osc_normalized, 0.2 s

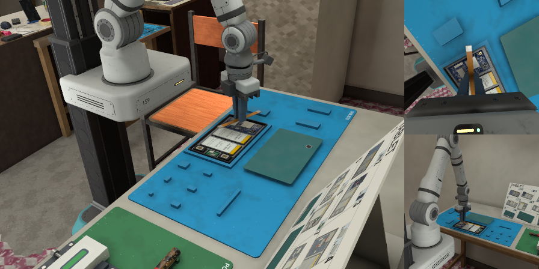R 451 37 44, 0 1 -100, 93 -36 -1, 11. Base. Camera 944 -749 568, -53 66 -53, 80 60 -6

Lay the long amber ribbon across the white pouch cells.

[-0.009, -0.191, -0.014, -0.008, -0.004, 0.234, 0.85, 0.000, 0.000, 0.000]
